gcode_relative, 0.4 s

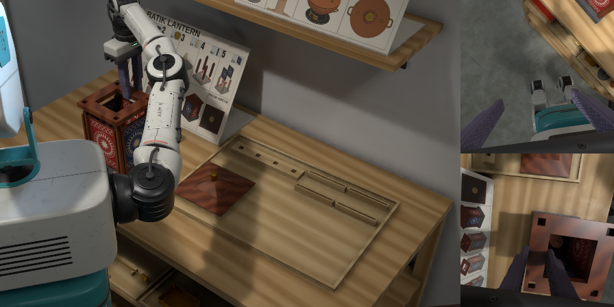R 630 -274 1035, 0 0 -100, -60 80 0, 32. L 284 112 1211, 0 0 -100, 0 -100 0, 128. Base. Camera -885 -145 1991, 76 -21 -61, -25 -97 1

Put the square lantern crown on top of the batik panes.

T1 G91 G1 X0.9 Y0.8 Z-3.5 A0.0 B0.0 C0.0 S22.5
